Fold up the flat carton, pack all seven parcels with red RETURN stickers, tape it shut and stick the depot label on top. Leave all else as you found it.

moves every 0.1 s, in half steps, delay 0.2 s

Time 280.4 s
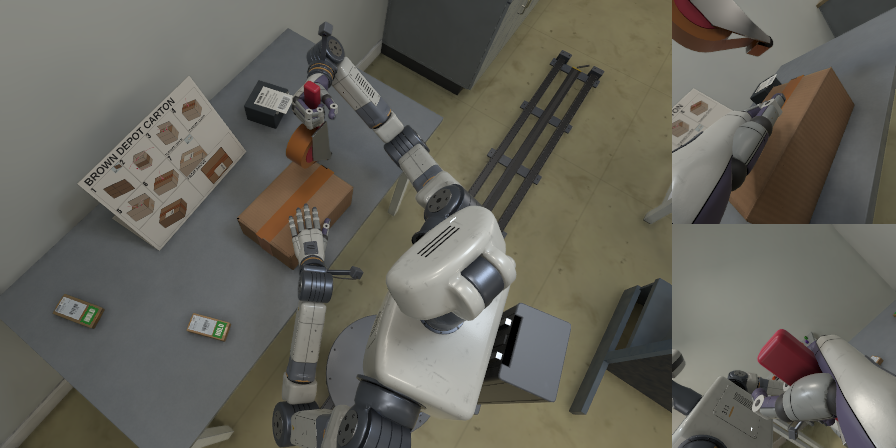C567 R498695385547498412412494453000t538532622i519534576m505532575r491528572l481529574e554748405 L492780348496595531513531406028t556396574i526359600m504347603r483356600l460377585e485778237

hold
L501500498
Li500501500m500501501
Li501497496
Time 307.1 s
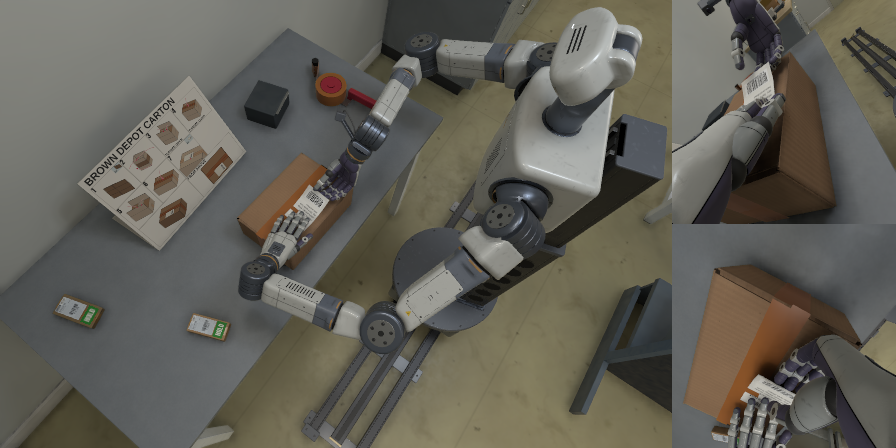C567 R495771386425530441520595524020t515529625i521564625m504565625r488565622l473566609e568735476 L475792347508597524462526411030t556396574i527356596m505345600r482355598l460377585e532743286

R515508526500506500500 Lm499515515
R516504524500506500500m500504500 Lr501503503
R516498524500510500500 Lm499516515
R518490523500512500500 Li501504504m499515515
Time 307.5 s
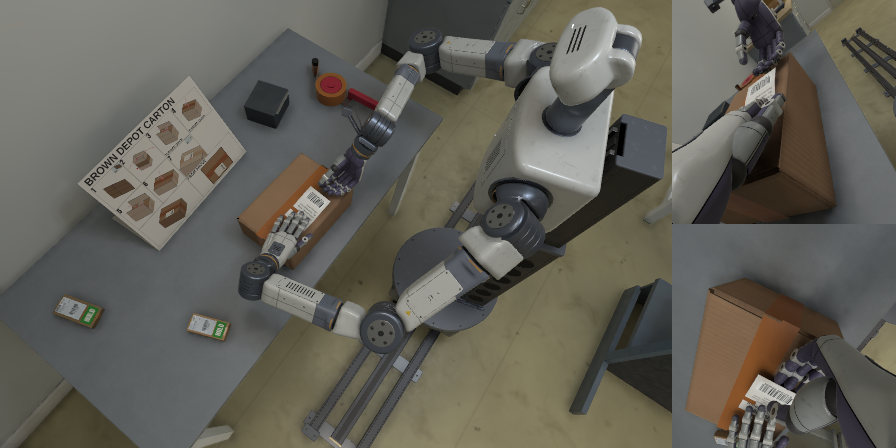C567 R499771391423530443520595523021t515529625i521564625m504566626r488565622l473566609e571735480 L475792347509597524462526411030t556396574i527356597m505345601r482355598l460377585e532743286

R518484523500516500500m500502500
R514478520500518500500m500497500 Lm499516515r500502502
R513474518500518500500m500496499 Lm499514514
R511468513500518500500m500496499
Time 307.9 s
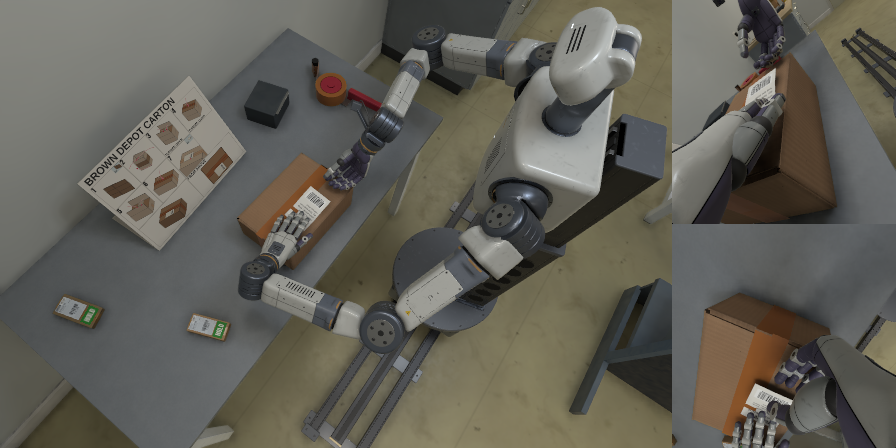C567 R503769395419530449522595522023t515529625i521564625m504569626r488565622l473566609e573735483 L475792347509597524462526411030t556396574i527357597m504346601r482356598l460377585e532743286

R506464508502516499500 Lm499515514
R502458504500516500500m500499500 Lm499514513
R500454500500516500500 Li500503504r501501502
R500454500500518500500 Lm499516514
